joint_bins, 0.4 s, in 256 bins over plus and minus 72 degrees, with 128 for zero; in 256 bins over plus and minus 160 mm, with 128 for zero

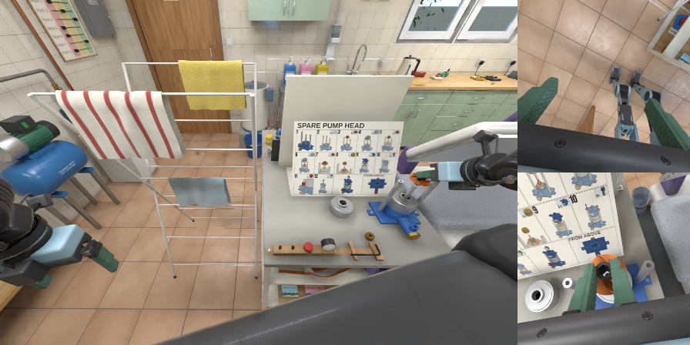R joints 81 111 -82 116 -111 39 33, 367 -616 203, 67 -19 -71, -27 -96 0, 19. L joints 89 69 -75 132 -89 96 -117, 321 296 180, 0 0 -100, 0 -100 0, 110. Torso joints 512. Base. Head -14 41. Camera 102 -21 565, 73 -19 -66, -25 -97 0

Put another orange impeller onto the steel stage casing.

127 127 124 127 123 124 132 0 128 128 128 128 128 128 128 255 128 128 128 128 128 128
